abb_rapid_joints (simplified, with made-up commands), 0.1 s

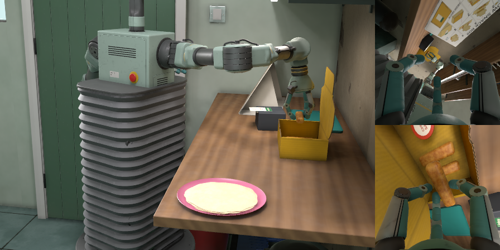R joints 78 120 -77 105 -124 103 73, 166 -682 113, 6 -15 -99, 49 87 -11, 27, tips 0 -21 146, 31 16 147, -9 2 146. L joints 25 43 -29 130 -93 55 16, 376 35 146, 10 -98 -14, 93 5 35, 58, tips 0 37 146, 32 -19 146, -32 -19 147. Torso joints 297. Base. Camera -1483 -1308 558, 79 55 -28, 57 -82 2
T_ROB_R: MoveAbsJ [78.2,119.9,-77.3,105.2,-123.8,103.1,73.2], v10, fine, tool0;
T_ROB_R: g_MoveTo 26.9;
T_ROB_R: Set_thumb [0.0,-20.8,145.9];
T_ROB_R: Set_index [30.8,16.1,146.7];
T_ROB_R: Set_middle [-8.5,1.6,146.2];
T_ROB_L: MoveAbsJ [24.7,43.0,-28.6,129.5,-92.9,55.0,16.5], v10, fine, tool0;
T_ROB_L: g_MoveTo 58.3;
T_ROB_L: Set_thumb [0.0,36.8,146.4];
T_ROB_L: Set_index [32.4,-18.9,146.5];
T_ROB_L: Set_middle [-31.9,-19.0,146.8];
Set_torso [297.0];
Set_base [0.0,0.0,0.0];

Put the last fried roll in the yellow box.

T_ROB_R: MoveAbsJ [81.5,121.9,-85.6,101.9,-123.4,96.9,75.1], v400, fine, tool0;
T_ROB_R: g_MoveTo 12.4;
T_ROB_R: Set_thumb [0.0,-20.6,145.8];
T_ROB_R: Set_index [24.9,14.4,145.7];
T_ROB_R: Set_middle [-3.5,1.9,144.4];
T_ROB_L: MoveAbsJ [24.7,42.9,-28.6,129.5,-92.9,55.0,16.4], v10, fine, tool0;
T_ROB_L: g_MoveTo 58.4;
T_ROB_L: Set_thumb [0.0,36.8,146.2];
T_ROB_L: Set_index [33.2,-19.0,146.7];
T_ROB_L: Set_middle [-31.6,-18.9,146.8];
